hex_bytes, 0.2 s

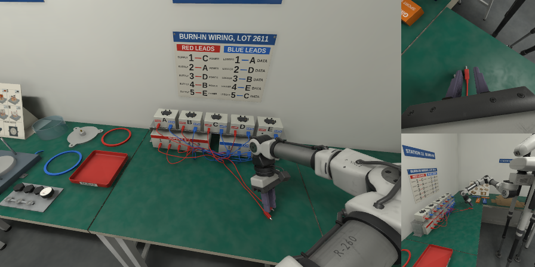R 246 600 334, 17 82 -54, -79 -21 -57, 25. Base. Head 7 39. Camera 657, 0 63 78, 100 0 0

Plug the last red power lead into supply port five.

7E57FA83F800800800C67800800800800800
